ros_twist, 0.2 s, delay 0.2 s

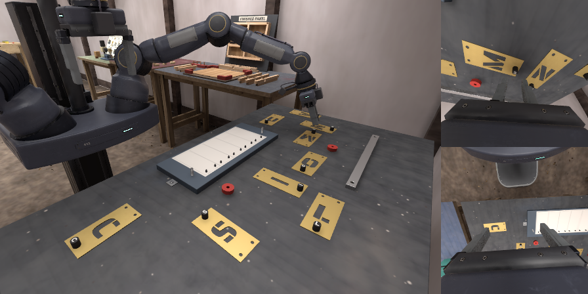R 373 -57 279, 0 0 -100, 0 100 0, 110. L 669 550 56, 40 10 -91, -24 97 -1, 30. Base. Camera 880 -292 372, -55 68 -48, 78 63 0

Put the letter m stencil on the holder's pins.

right_twist: {linear: {x: 0.000, y: 0.000, z: 0.000}, angular: {x: 0.00, y: 0.00, z: 0.00}}
right_gripper: {position: 0.110}
left_twist: {linear: {x: -0.001, y: -0.002, z: -0.016}, angular: {x: -0.02, y: 0.02, z: -0.01}}
left_gripper: {position: 0.030}
cmd_vel: {linear: {x: 0.000, y: 0.000}, angular: {z: 0.00}}
